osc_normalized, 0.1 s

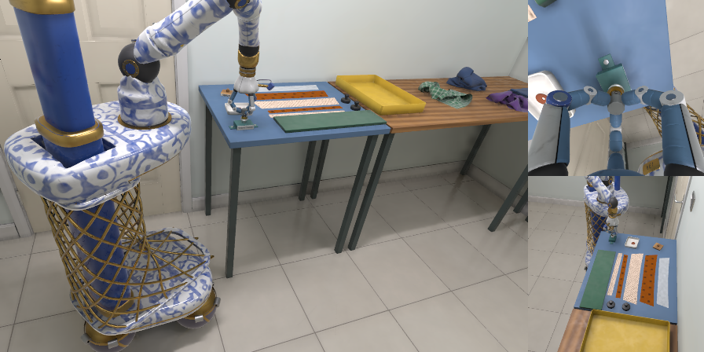R 438 -90 860, 0 0 -100, -99 -11 0, 19, tips 0 -17 131, 15 8 132, -16 9 132. Base. Camera -520 -862 1404, 69 47 -56, 61 -79 10

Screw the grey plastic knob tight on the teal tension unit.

[-0.001, 0.001, -0.004, 0.000, 0.000, -0.153, 0.94, 0.000, 0.006, 0.001, -0.008, -0.002, 0.002, 0.000, 0.000, 0.000, 0.000, 0.000, 0.000]
